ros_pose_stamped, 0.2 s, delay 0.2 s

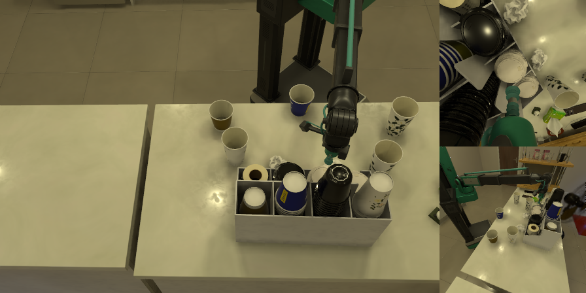R 566 -775 242, 0 0 -100, -41 91 0, 40. Camera 826 -1383 1337, -40 33 -85, 69 72 -5
pose: {position: {x: 0.5657, y: -0.7753, z: 0.2418}, orientation: {x: -0.209, y: 0.978, z: 0.000, w: 0.001}}
gripper: {position: 0.0400}

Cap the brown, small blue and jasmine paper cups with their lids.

pose: {position: {x: 0.5693, y: -0.7793, z: 0.1995}, orientation: {x: -0.210, y: 0.978, z: 0.000, w: 0.001}}
gripper: {position: 0.0000}
